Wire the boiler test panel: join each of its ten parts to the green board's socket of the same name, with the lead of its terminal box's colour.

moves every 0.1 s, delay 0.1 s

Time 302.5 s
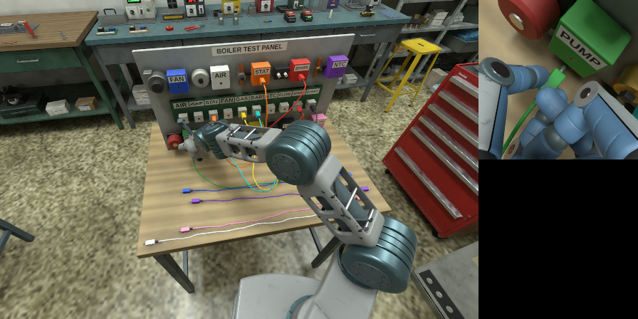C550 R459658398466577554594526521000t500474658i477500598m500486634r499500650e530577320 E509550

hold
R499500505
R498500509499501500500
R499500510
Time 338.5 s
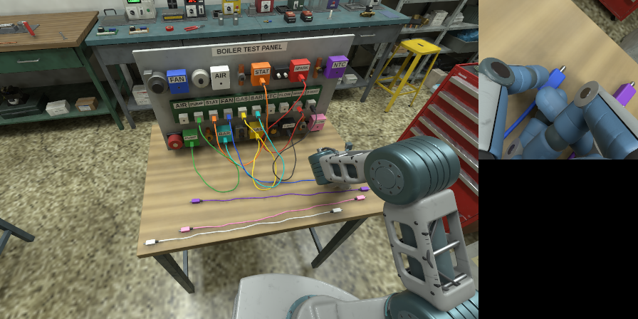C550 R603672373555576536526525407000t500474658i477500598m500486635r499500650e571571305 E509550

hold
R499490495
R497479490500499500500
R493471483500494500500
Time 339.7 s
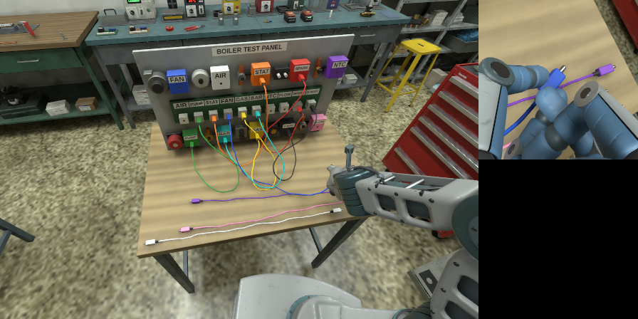C550 R589654355534576556563526427000t500474658i477500598m500486634r499500650e578553273 E509550

R474491483500481501500
R472491484499481501500
R472492485499481501500e507497472
R471492487499480500500e506498474
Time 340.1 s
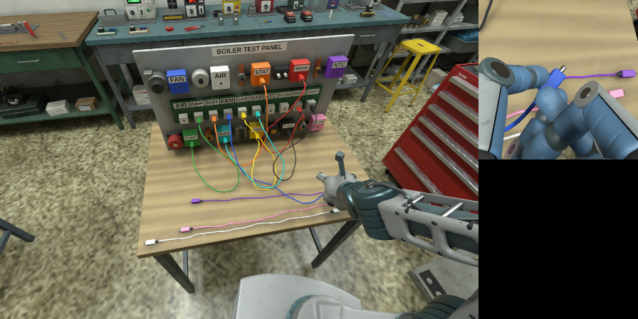C550 R578650348517576563581526447000t500474658i477500598m500486634r499500650e583550261 E509550

R471492487500480500500
R470493490499481501500
R469493491499481501500e504499486
R469492491499481501500e502499488
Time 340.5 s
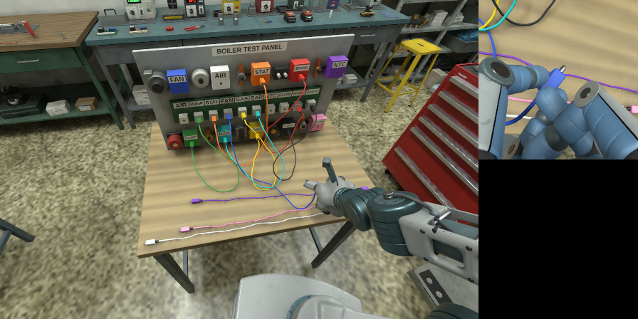C550 R567647344501576565592525469000t500474658i477500598m500486634r499500650e586549252 E509550

R468492491499480501500e504500492
R468492494499480501500
R468492495499481500500
R466491496500481500500
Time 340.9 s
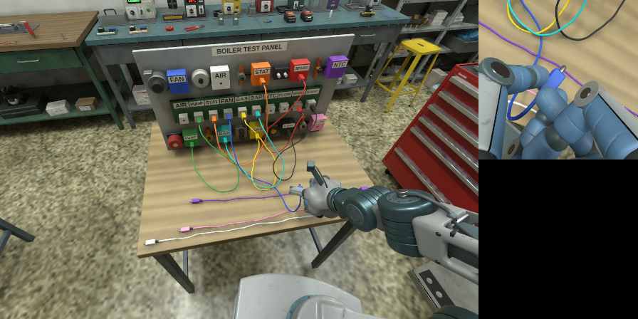C550 R551643339480577560597526498000t500474658i477500598m500486634r500500650e587549248 E509550

R464491496500482500500
R457489496499489501500
R450487496
R446485498e497500529
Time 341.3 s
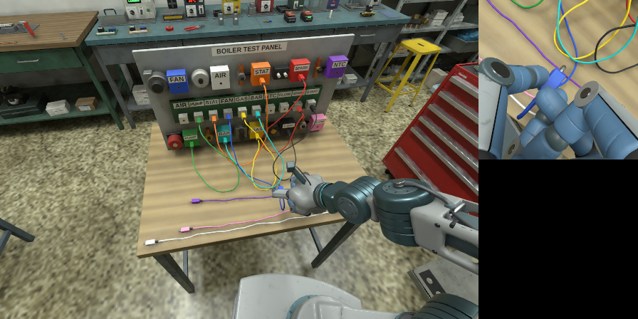C550 R535639337467577554594526521000t500474658i477500598m500486634r500500650e588549251 E509550

R446483500500500500500e498500541
R447482505e491500544
R448482507e480500542
R448480510501500500500e474500541
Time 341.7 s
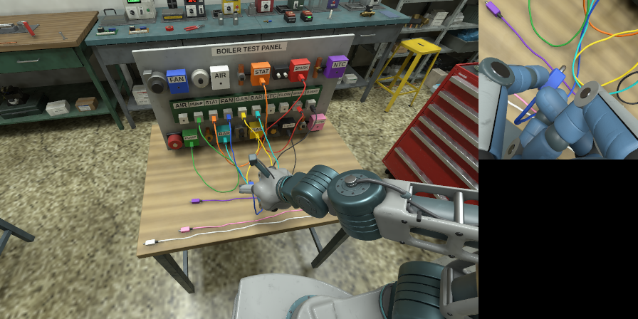C550 R512632337467578553594526521000t500474658i477500598m500486634r500500650e586549266 E509550

R450478514e471500540
R452478519e468501536
R454477522e464501528
R457475525
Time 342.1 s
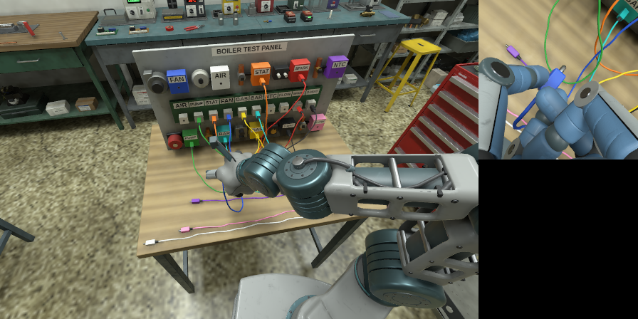C550 R491624343467578553594526521000t500474658i477500598m500486634r500500650e574549282 E509550

R460474528
R464475533
R467475537
R471474540
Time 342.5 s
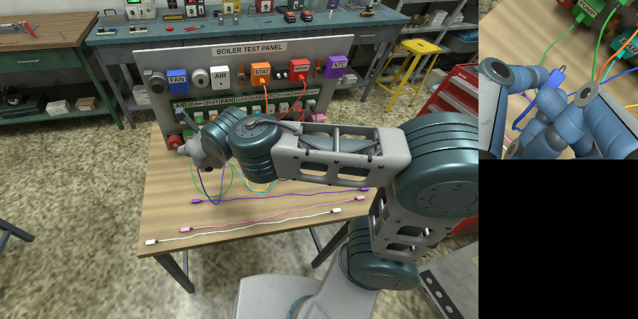C550 R474613355467578553594526521000t500474658i477500598m500486634r500500650e559551292 E509550

R475474543
R479476546
R483478548
R488481551
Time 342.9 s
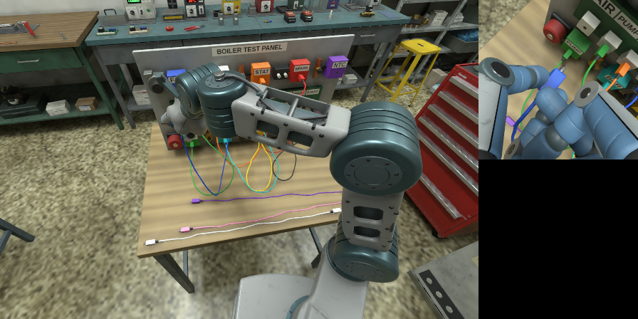C550 R463603373467578553594526521000t500474658i477500598m500486634r500500650e545554301 E509550

R492484551
R496490544
R498495533
R500498517
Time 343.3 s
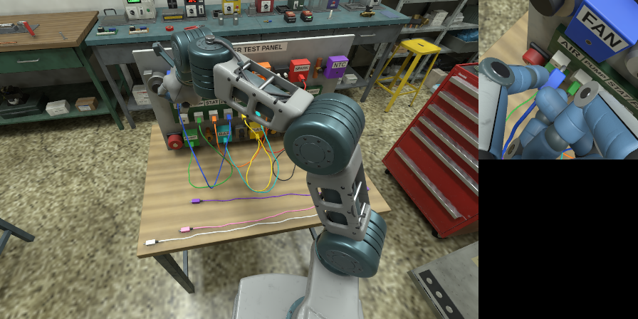C550 R459597391467578553594526521000t500474658i477500598m500486634r500500650e533558313 E509550

R500499506
hold
hold
hold
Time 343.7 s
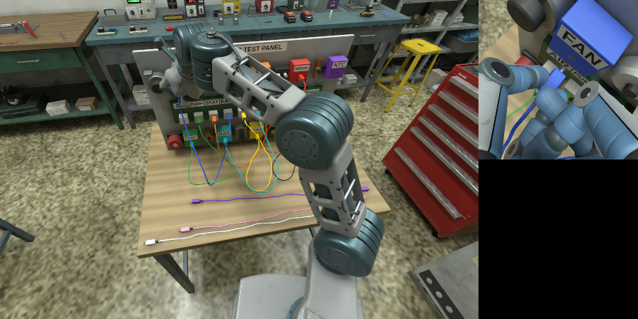C550 R459596398467577554594526521000t500474658i477500598m500486634r500500650e532559316 E509550

R500499504
R499499508499500500500
R498500510
R499501509
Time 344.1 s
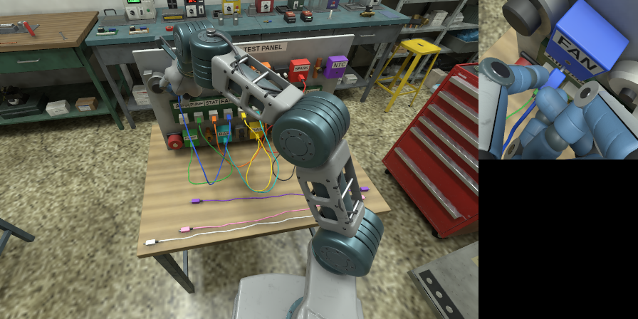C550 R459596400467578553594526521000t500474658i477500598m500486634r500500650e531560317 E509550

R500501507
R501500507
hold
R500501505
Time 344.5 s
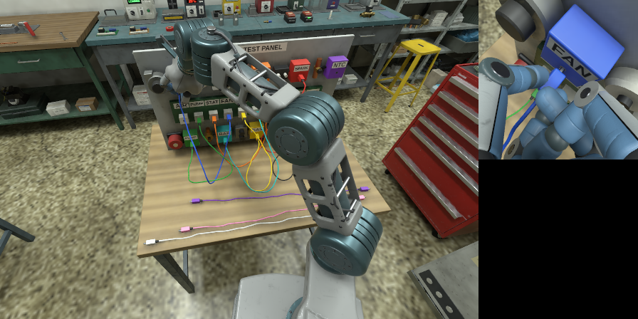C550 R458596402466578553594526521000t500474658i477500598m500486634r499500650e529561319 E509550

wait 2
R501501507
R501501510
R501501511
R501502510
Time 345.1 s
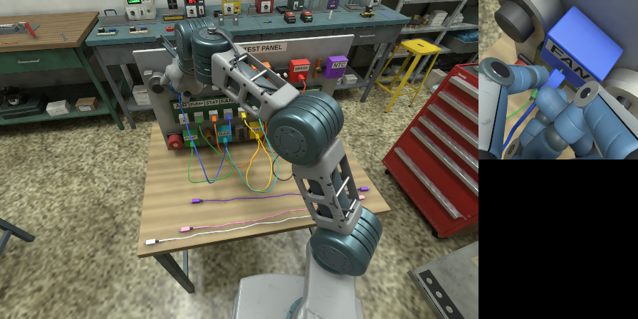C550 R458596403466578553594526522000t500474658i477500598m500485634r500500650e529561320 E509550

R501503510
R502503509
hold
R503503509
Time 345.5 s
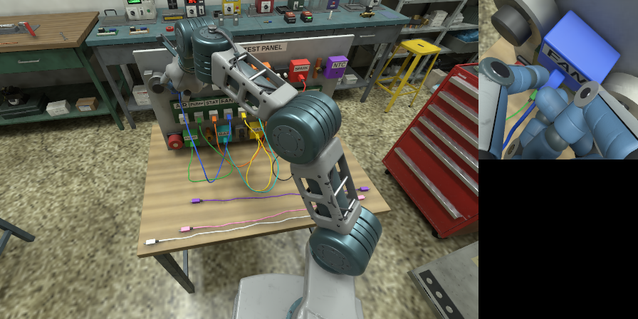C550 R458596404466578553594526522000t500474658i477500598m500485634r500500649e529561321 E509550

hold
R503503510
hold
hold
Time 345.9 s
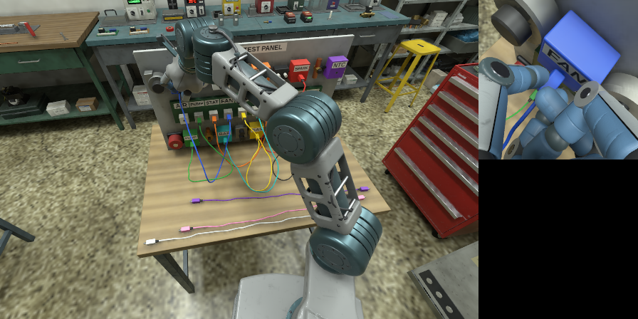C550 R458596405466578552594526523000t500474658i477500598m500485634r500500649e529562321 E509550

R501501503
R500500498
R500500497
hold
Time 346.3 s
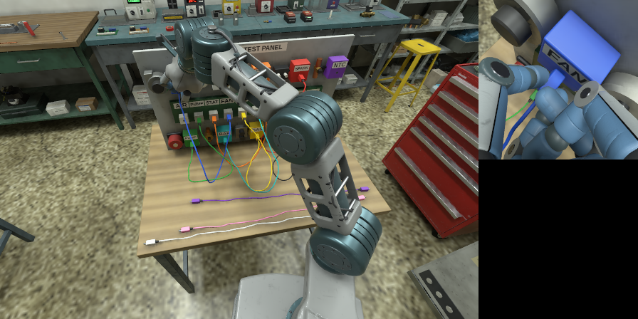C550 R458596404466578553594526522000t500474658i477500598m500485634r500500649e529561320 E509550

hold
hold
hold
hold
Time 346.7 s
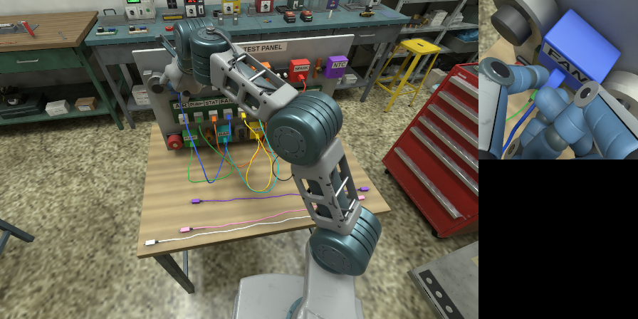C550 R458596403466578553594526521000t500474658i477500598m500485633r501500649e529561319 E509550

Rt500516492r502500499
Rt500484498r503500499
Rt500488496r504500498
Rt500488495r503500498
Rt500490500
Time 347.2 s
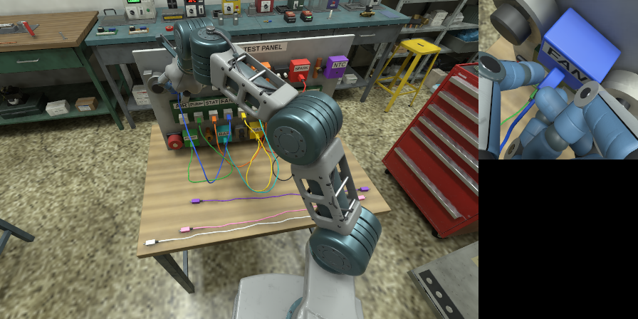C550 R458596403467578553594526521001t500465656i477500598m500485634r499500651e529561319 E509550

Rt500496503r503500498
Rt500501504
hold
hold
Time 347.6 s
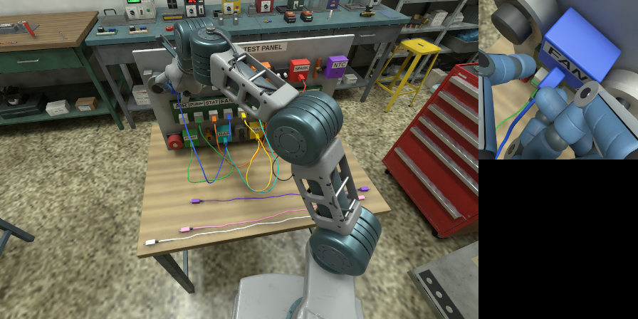C550 R458596403467578553594526521008t500458657i477500598m500485634r499500651e529561319 E509550

hold
Rt500501500
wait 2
R507491493
R516482487500501500500
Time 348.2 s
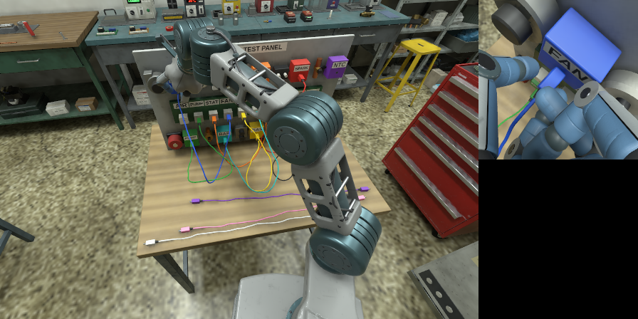C550 R459596403467578553594526521005t500461658i477500598m500485634r499500651e529561319 E509550

R532480483500506500500
R543487482500511500500
R550495482500514500500
R552502482500515500500
